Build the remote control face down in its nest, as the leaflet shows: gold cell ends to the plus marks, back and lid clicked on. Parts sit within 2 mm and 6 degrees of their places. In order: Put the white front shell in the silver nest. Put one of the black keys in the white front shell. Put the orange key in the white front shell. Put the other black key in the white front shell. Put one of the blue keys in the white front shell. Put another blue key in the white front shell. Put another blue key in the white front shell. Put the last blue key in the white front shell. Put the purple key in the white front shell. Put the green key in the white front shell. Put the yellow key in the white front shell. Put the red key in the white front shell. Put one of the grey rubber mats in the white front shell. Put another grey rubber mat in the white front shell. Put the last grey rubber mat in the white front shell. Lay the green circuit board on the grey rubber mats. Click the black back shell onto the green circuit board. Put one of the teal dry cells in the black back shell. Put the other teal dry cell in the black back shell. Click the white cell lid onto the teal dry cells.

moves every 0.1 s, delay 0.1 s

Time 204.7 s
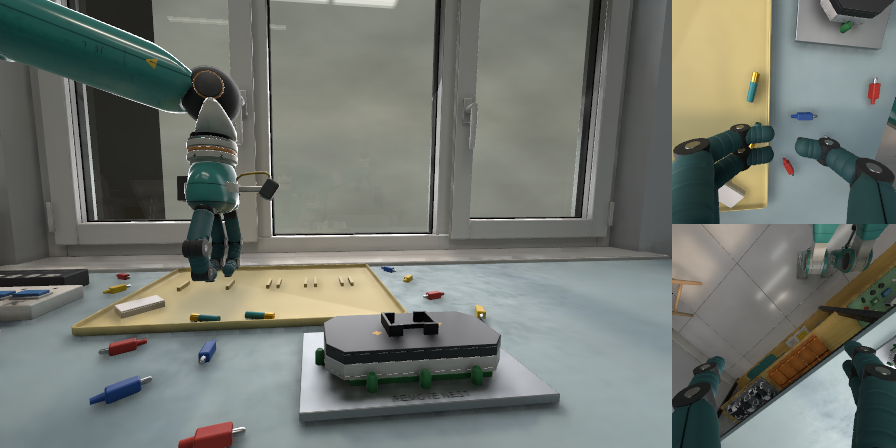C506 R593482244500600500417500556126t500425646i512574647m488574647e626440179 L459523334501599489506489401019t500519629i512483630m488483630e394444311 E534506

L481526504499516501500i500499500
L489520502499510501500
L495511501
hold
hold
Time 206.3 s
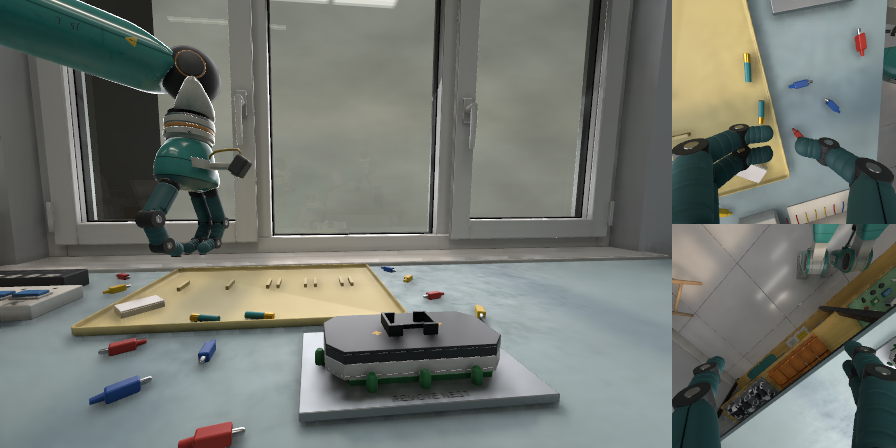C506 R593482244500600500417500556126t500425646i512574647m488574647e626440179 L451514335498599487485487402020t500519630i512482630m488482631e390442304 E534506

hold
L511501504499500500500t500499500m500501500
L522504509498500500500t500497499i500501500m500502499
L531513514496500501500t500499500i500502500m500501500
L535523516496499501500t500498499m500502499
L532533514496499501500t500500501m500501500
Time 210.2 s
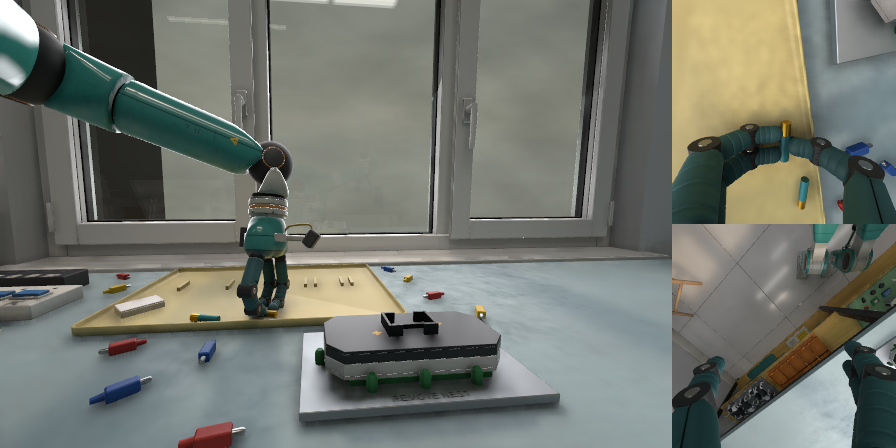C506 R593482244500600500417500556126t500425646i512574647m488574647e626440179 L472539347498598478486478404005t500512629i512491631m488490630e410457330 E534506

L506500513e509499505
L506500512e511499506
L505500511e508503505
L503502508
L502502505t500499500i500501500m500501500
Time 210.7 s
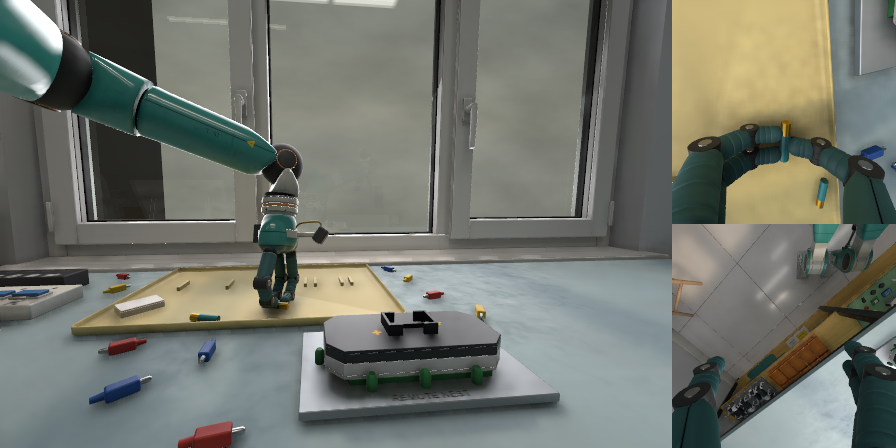C506 R593482244500600500417500556126t500425646i512574647m488574647e626440179 L475539354498597478486478404005t500512629i512491631m488490630e415458333 E534506

Lt500501500i500499500m500499500
Lt500502500i500497500m500497500
Lt500504500i500496500m500496500
Lt500505500i500495500m500495500
Li500495500m500495500
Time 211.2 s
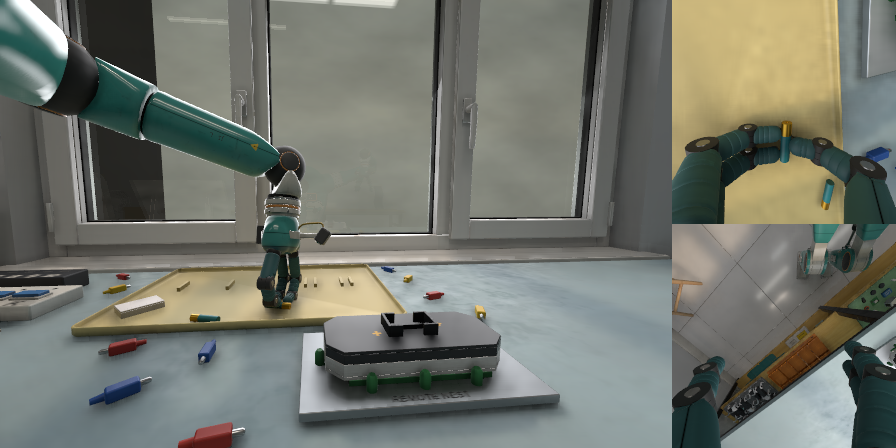C506 R593482244500600500417500556126t500425646i512574647m488574647e626440179 L476539355498598478486478404010t500515630i512488631m488488630e416459333 E534506

Lt500502500
Li500497500m500497500
Li500497500m500497501
L500500500
L500497500
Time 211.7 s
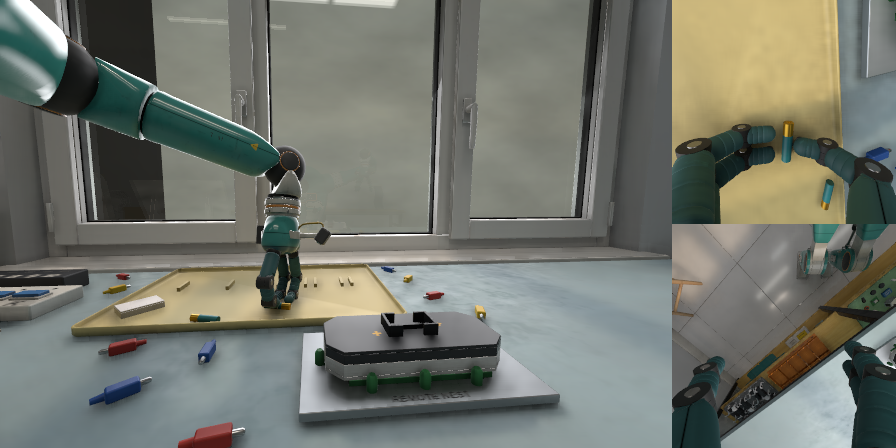C506 R593482243500600500417500556126t500425646i512574647m488574647e626440179 L476539355498598478486478404017t500518630i512483630m488484630e415459333 E534506

L500494500
L500492500i500501500m500500501
L500491500m500501500
L500490500
L500492500
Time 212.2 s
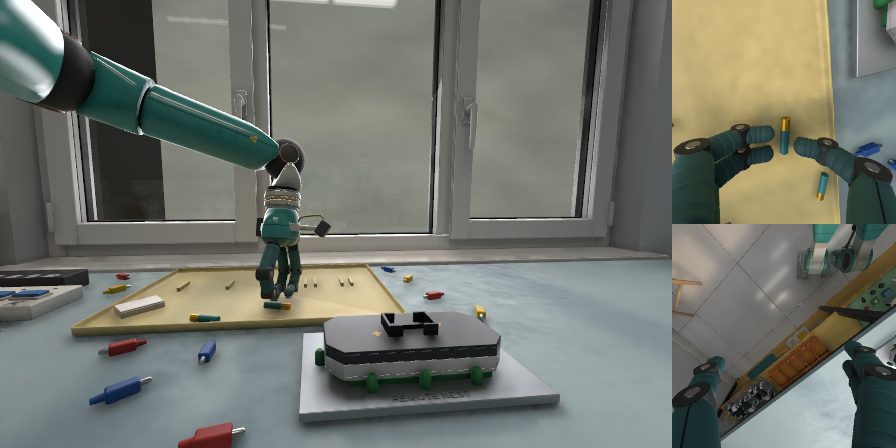C506 R593482243500600500417500556126t500425646i512574647m488574647e626440179 L476536355498598478486478404018t500518630i512483630m488483631e415458332 E534506

L500495500
hold
hold
hold
L500500500501494500500
L500500500501488500500
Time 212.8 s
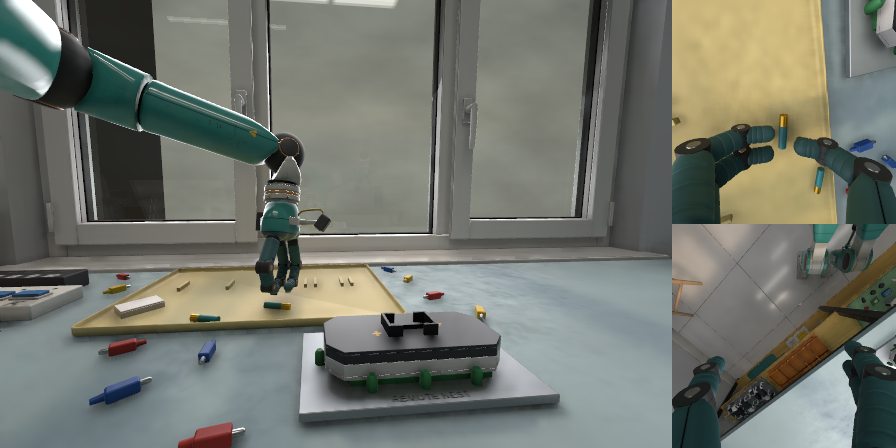C506 R593482243500600500417500556126t500425646i512574647m488574647e626440179 L476534355498598478486478404018t500518630i512483630m488483631e415457332 E534506

L499500500502481500500
L499500499502476500500
L499499499503472500500
L500499499503470500500
L499499500502469501500
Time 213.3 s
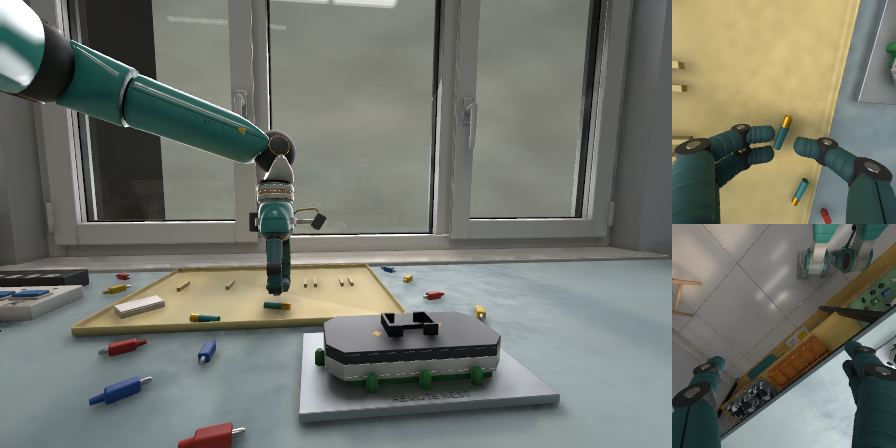C506 R593482244500600500417500556126t500425646i512574647m488574647e626440179 L476534355504598482522482404018t500518630i512483630m488483631e411456330 E534506

L499500499502469501500
L500500499502468501500
L500499499502468502500
L500499499502468502500
L500499499502469502500
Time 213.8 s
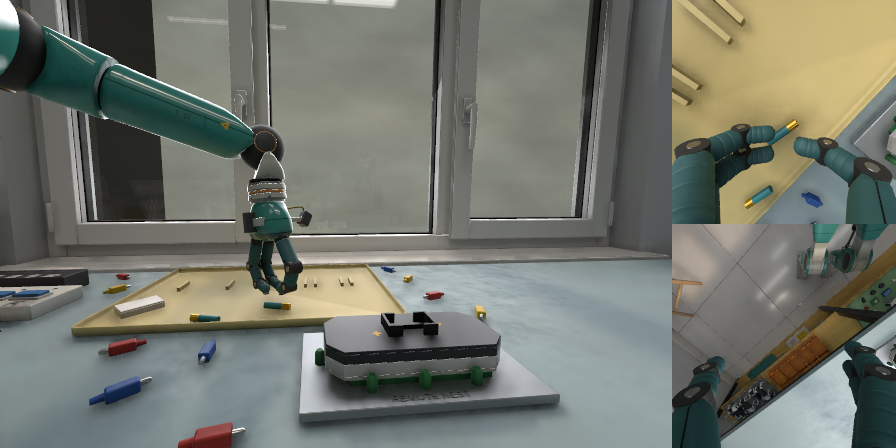C506 R593482243500600500417500556126t500425646i512574647m488574647e626440179 L475533355509599491572487432018t500518630i512483630m488483631e407454326 E534506

L500500499501469502500
L500500499501468502500
L500500500501468503500e503497501
L500499500500468503500
L501499500500469503500
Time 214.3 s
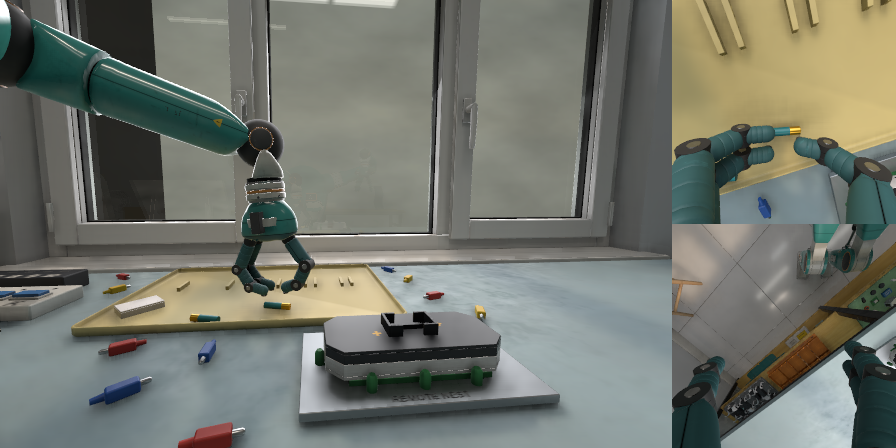C506 R593482243500600500417500556126t500425646i512574647m488574647e626440179 L475533355507600500599493489018t500518630i512483630m488483631e406452326 E534506

L500500499499469503500
L500500499499468503500
L501500500499468502500
L501500500499469502500
L500500500498469502500
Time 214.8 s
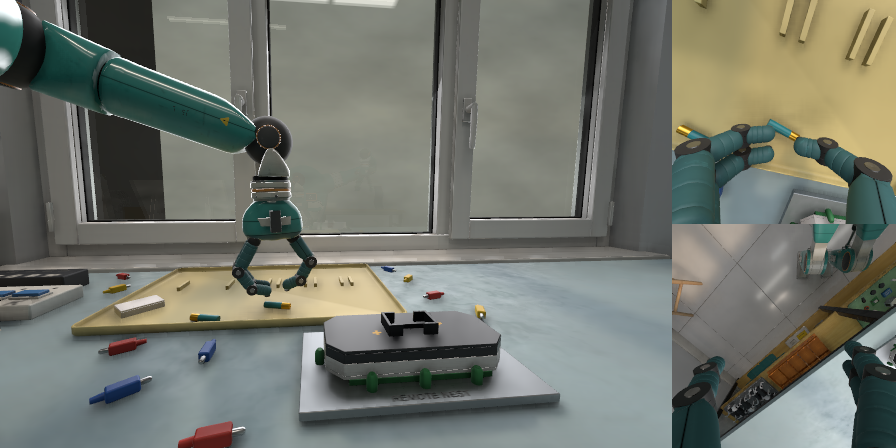C506 R593482244500600500417500556126t500425646i512574647m488574647e626440179 L476533354502600501591498540018t500518630i512483630m488483631e408453327 E534506

L500500500498468502500
L500500500498468502500
L500500500498468502500
L500500500497469502500e506497503
L500500500497471501500
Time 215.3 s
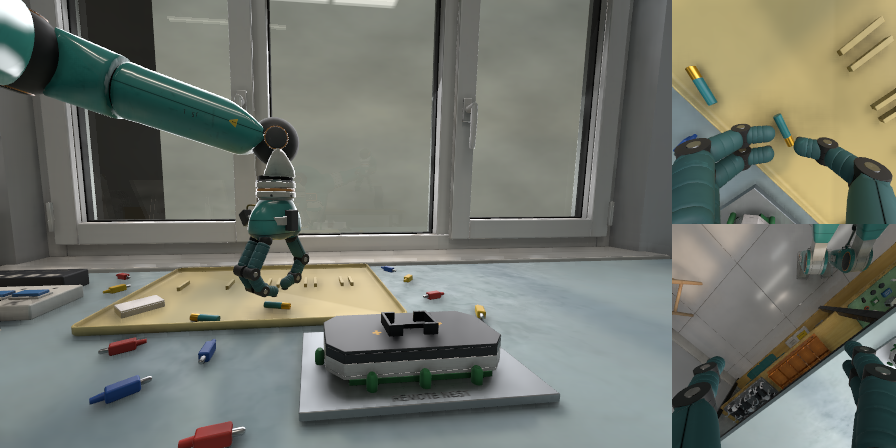C506 R593482244500600500417500556126t500425646i512574647m488574647e626440179 L475533354498600497549503587018t500518630i512483630m488483631e410454329 E534506

L500500501498474500500
L499504499498482500500
L499505499499489500500
L500504499
L500502500500498500500
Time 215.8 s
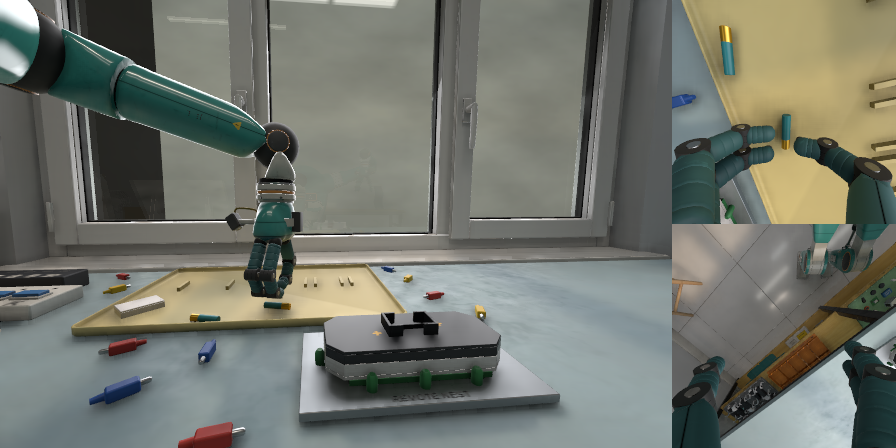C506 R593482244500600500417500556126t500425646i512574647m488574647e626440179 L475534354499600494516507598018t500518630i512483630m488483631e411454329 E534506

hold
hold
L500506501500501500500
L501512501499502500500
L501514500
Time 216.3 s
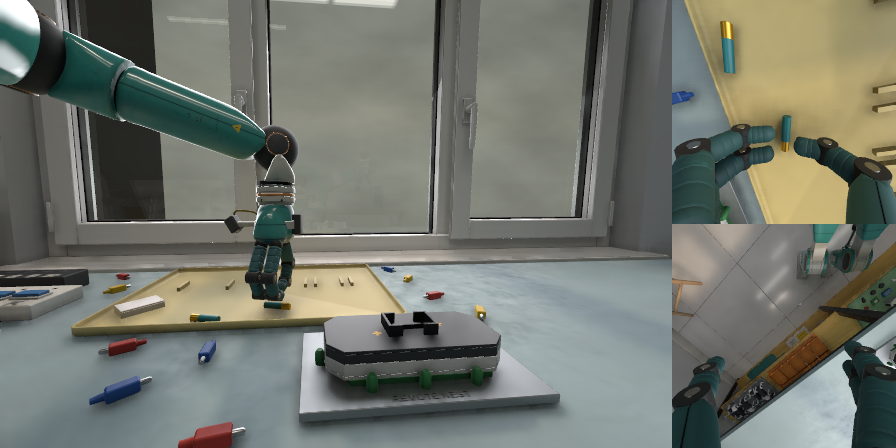C506 R593482243500600500417500556126t500425646i512574647m488574647e626440179 L475535354499600494515507599018t500518630i512483630m488483631e411454329 E534506

L500511500
L499506500
L500502500
hold
Lt500497500i500504500m500505499
Lt500496500
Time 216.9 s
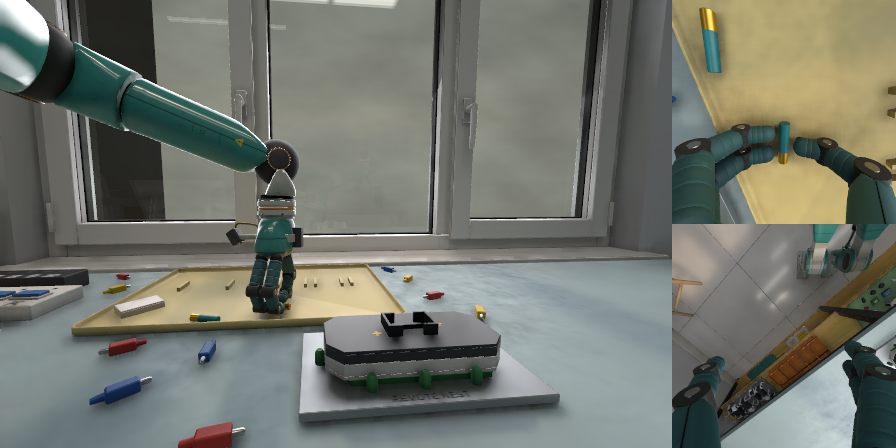C506 R593482244500600500417500556126t500425646i512574647m488574647e626440179 L475540354499600493516507598017t500518629i512483630m488483631e412456330 E534506

Li500505500m500505499
Lt500497500i500505500m500505500
Lt500497500i500505500m500505500
Li500505500
Lt500501500i500500499m500500499
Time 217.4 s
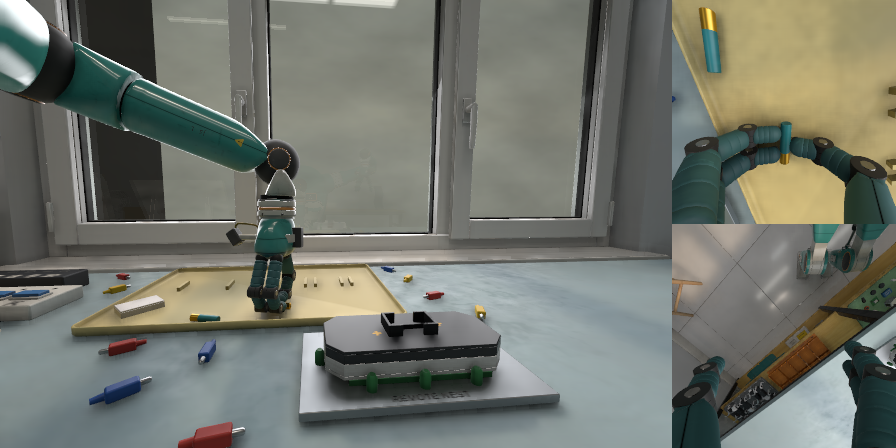C506 R593482243500600500417500556126t500425646i512574647m488574647e626440179 L475540354499600493516507598007t500514629i512490631m488490631e412456330 E534506

Lt500499499i500501499m500501499
Lt500498499
Lt500497499i500502499m500502499
hold
Li500503499m500503499
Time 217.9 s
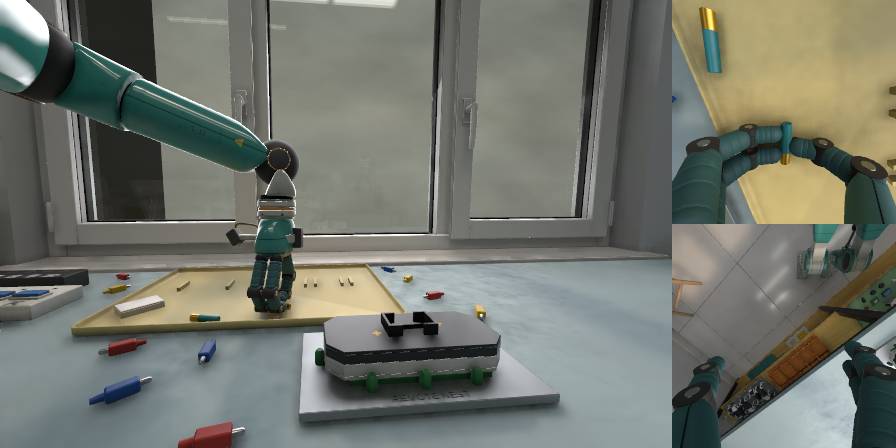C506 R593482243500600500417500556126t500425646i512574647m488574647e626440179 L475540354499600493516507598006t500514629i512490630m488490630e412456330 E534506

hold
L500500500
L500497500
L500494500
L500492500501500500500
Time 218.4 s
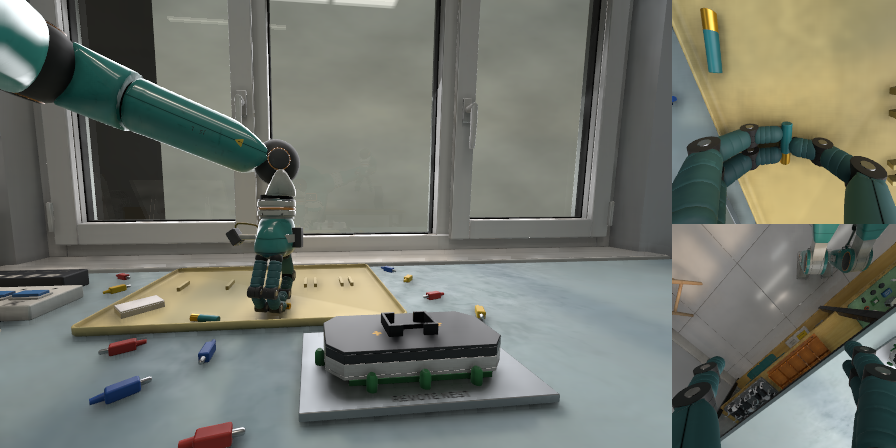C506 R593482244500600500417500556126t500425646i512574647m488574647e626440179 L475540354499600493516508598006t500513629i512490630m488491630e412456330 E534506

L500491500503500500500
L500488500505500499500
L500487500505500499500
L500492499503500499500
hold
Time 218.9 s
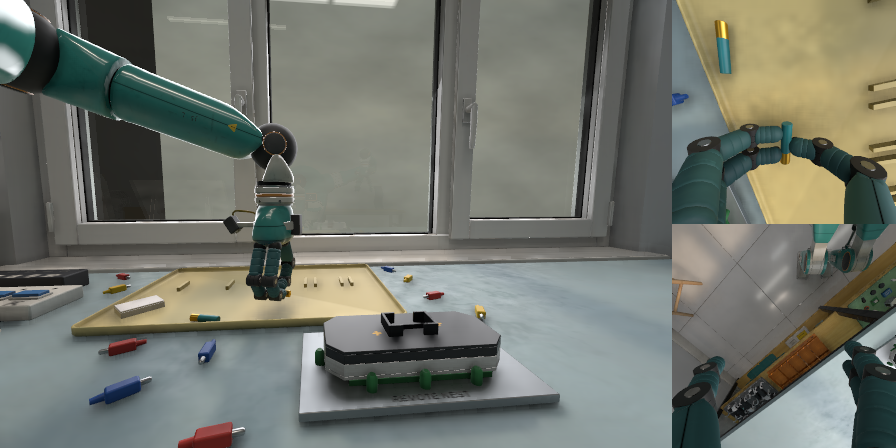C506 R593482243500600500417500556126t500425646i512574647m488574647e626440179 L475534354500600499516501599006t500513629i512491630m488491630e410454328 E534506

hold
hold
L504491497499499501500
L509482494
L516473489498498500500
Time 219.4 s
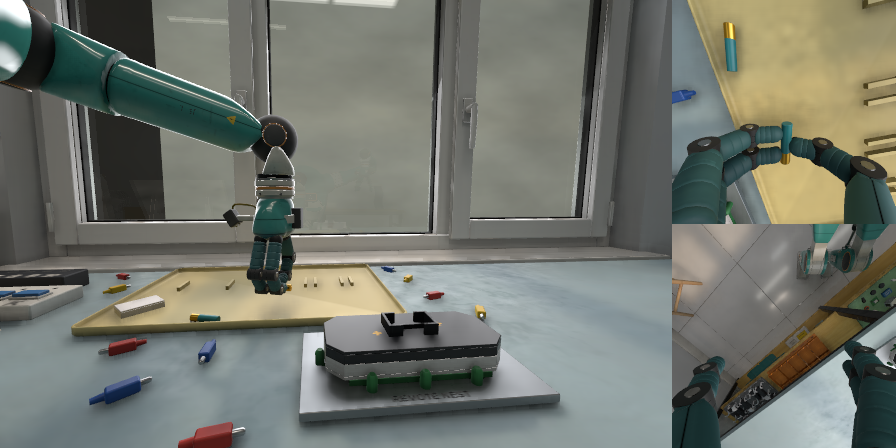C506 R593482244500600500417500556126t500425646i512574647m488574647e626440179 L477531353499600499515501599006t500513629i512491630m488491630e409453328 E534506

L522469483496496500500
L532474475494494501500
L540484469492493501500
L544493466492492501500e536503518
L544498465491492501500e540504517
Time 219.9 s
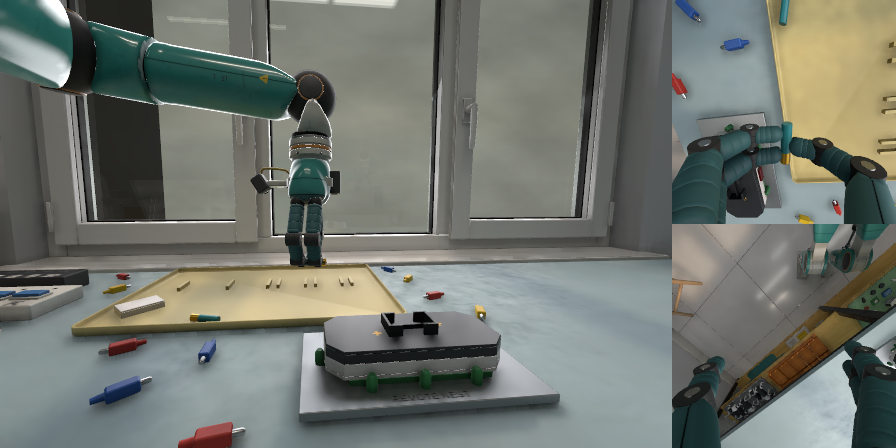C506 R593482244500600500417500556126t500425646i512574647m488574647e626440179 L493519341499599489506511599006t500513629i512491630m488491630e418453333 E534506

L544500465491493500500e541506515
L543502466492493500500e538506512
L537507471493493499500
L530512476494494499500
L519514485
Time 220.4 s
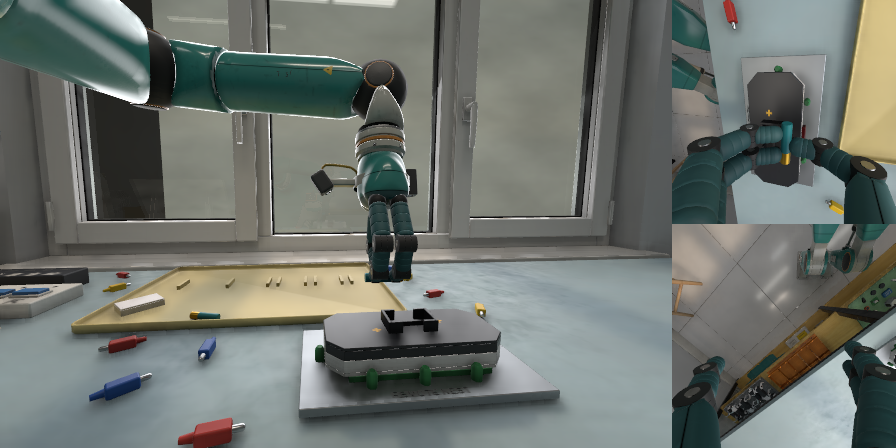C506 R593481244500600500417500556126t500425646i512574647m488574647e626440179 L516520323501597475492525596006t500513629i512491630m488491630e441456342 E534506

L509515493498499499500
L503510498
hold
hold
hold
L499502499500499500500
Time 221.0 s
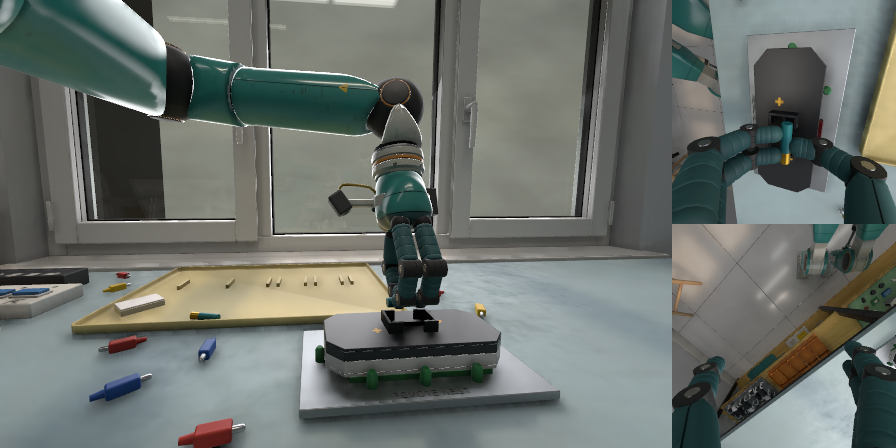C506 R593481244500600500417500556126t500425646i512574647m488574647e626440179 L519525321502596473491527596006t500513629i512491630m488491630e444459342 E534506

L498505499
L498505499500499501500
L500504500
L501503500500500500500
L500503500
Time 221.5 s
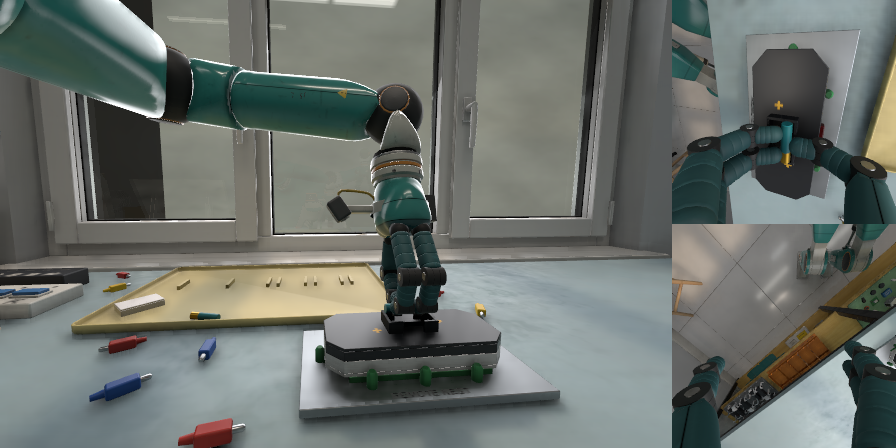C506 R593481244500600500417500556126t500425646i512574647m488574647e626440179 L519527321502596473489527596005t500513629i512491630m488491630e444459342 E534506

hold
L500503500
Lt500499500i500501500m500501500
Lt500501500i500499500m500499500
Lt500503500i500498500m500498500
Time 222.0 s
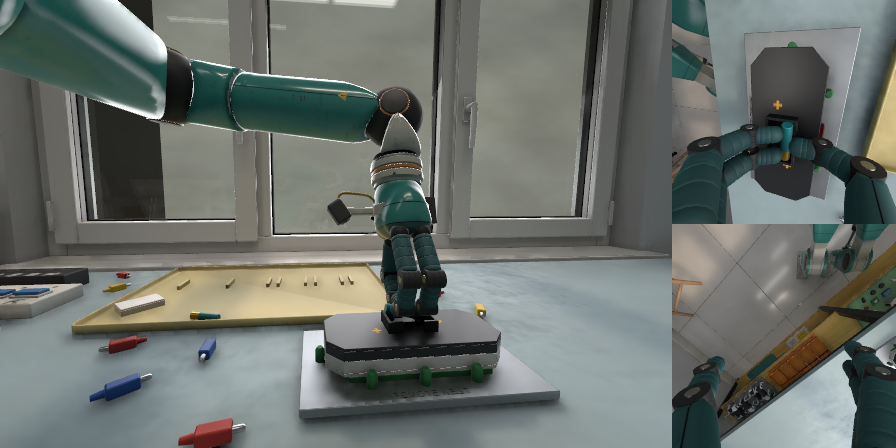C506 R593481244500600500417500556126t500425646i512574647m488574647e626440179 L519527321502596473490527596005t500513629i512491630m488491630e444460342 E534506

Lt500504500i500497500m500496500
Lm500497500
Lt500501500i500497500m500497500
Lt500499500m500497500
Lt500499501
hold
